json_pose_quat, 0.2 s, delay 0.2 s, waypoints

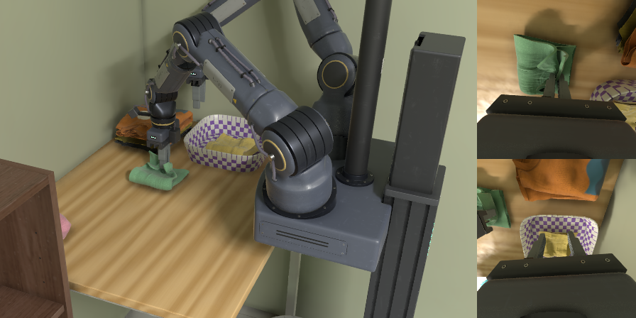R 509 -292 157, 0 0 -100, 16 -99 0, 44. L 520 -87 43, 0 0 -100, 2 -100 0, 6. Base. Camera -210 1222 866, 32 -82 -48, -93 -38 3
{"right": {"position": [0.509, -0.292, 0.157], "rotation": [0.000, 0.997, 0.081, -0.001], "gripper": 0.044}, "left": {"position": [0.520, -0.087, 0.043], "rotation": [0.001, -1.000, -0.009, 0.001], "gripper": 0.006}, "base": [0.000, 0.000, 0.000]}

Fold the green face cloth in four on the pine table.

{"right": {"position": [0.509, -0.291, 0.157]}, "left": {"position": [0.519, -0.086, 0.043], "rotation": [-0.004, -1.000, -0.009, -0.001], "gripper": 0.022}}
